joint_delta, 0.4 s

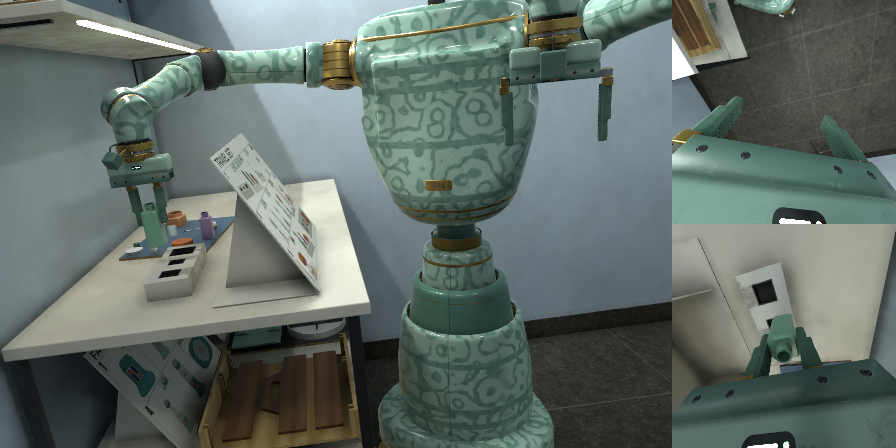R joints 111 62 -120 73 -105 91 -46, 517 -491 142, -2 0 -100, 47 -88 -1, 33. L joints 114 51 -97 107 138 -112 92, 468 245 256, 0 0 -100, 0 100 0, 110. Torso joints 315. Base. Camera 1255 268 369, -87 -42 -28, -40 91 -11

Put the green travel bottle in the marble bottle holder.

R452426524446523472530467 L500500500500500500499500 B500500500
